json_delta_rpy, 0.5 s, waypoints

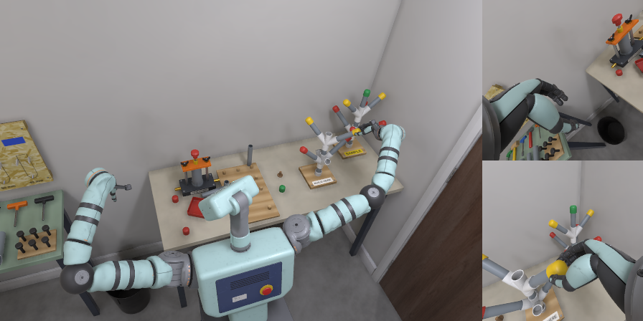R 471 -681 358, 50 54 -67, 67 -74 -9, 22, tips 14 23 104, 19 58 105, 4 57 105. L 417 381 363, 0 0 -100, -100 0 0, 40, tips 12 -13 105, 20 -66 106, 5 -65 105. Base. Camera -509 231 1417, 65 -24 -72, -31 -95 3

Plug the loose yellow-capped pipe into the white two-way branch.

{"right": {"position": {"x": 9.1, "y": 8.7, "z": -9.9}, "rotation": {"roll": -0.2, "pitch": 0.4, "yaw": 0.1}, "grip": 0.08, "thumb": {"thumb_x": 2.5, "thumb_y": 34.0, "thumb_z": -16.0}, "index": {"index_x": -2.0, "index_y": -20.3, "index_z": -7.0}, "middle": {"middle_x": 0.6, "middle_y": -14.6, "middle_z": -5.4}}, "left": {"position": {"x": 0.7, "y": -0.1, "z": -0.3}, "rotation": {"roll": -0.1, "pitch": 0.1, "yaw": 0.0}, "thumb": {"thumb_x": 0.1, "thumb_y": 0.1, "thumb_z": 0.0}, "index": {"index_x": 0.0, "index_y": -0.6, "index_z": 0.0}, "middle": {"middle_x": 0.0, "middle_y": -0.1, "middle_z": 0.0}}}
